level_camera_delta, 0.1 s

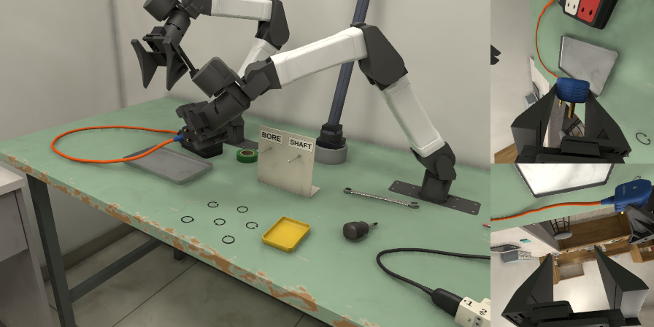R -222 244 1021, -34 63 -69, 87 -6 -48, 75. L -107 333 917, -66 62 43, 48 78 -39, 53. Camera 458, 1 41 91, 100 -2 0

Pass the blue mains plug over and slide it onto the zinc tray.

R468508527502508501500 L490512517494508503495
